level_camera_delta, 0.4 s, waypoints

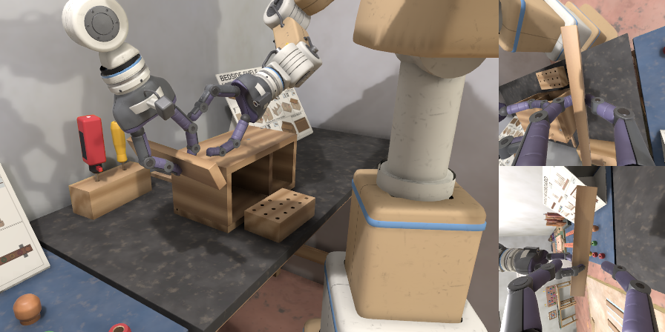R -77 187 652, -69 42 -59, 32 91 27, 61, tips 0 -39 146, 0 38 146. L -109 215 576, 35 89 28, -69 45 -57, 8, tips 0 10 145, 0 -15 146. Base. Camera 430, 0 36 93, 100 0 0

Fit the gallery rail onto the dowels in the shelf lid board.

R508500504506500493481t500512500i500488500 L496498496500508505492t500465474i500551459 B500500500
